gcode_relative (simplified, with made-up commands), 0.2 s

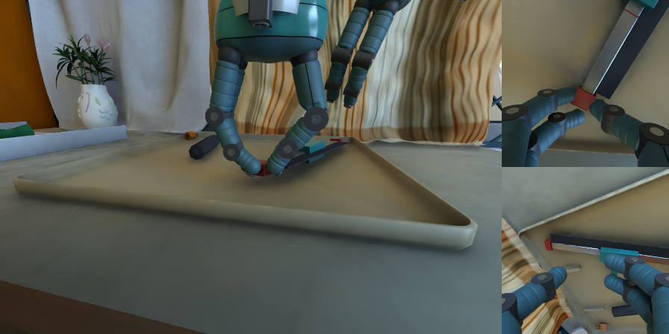R 489 -133 101, 34 13 -93, -80 56 -21, 37, tips 0 -27 146, 12 26 146, -12 26 147. L 378 -12 31, -1 3 -100, -24 -97 -3, 8, tips 0 12 144, 12 -18 148, -12 -7 144. Base. Head 0 16. Camera 177 0 82, 96 0 -28, 0 -100 0

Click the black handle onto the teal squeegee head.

T1 G91 G1 X8.0 Y2.9 Z-7.0 A0.0 B0.0 C-0.5 S36.8
T2 G91 G1 X0.0 Y0.0 Z0.0 A0.0 B0.0 C0.0 S0.0
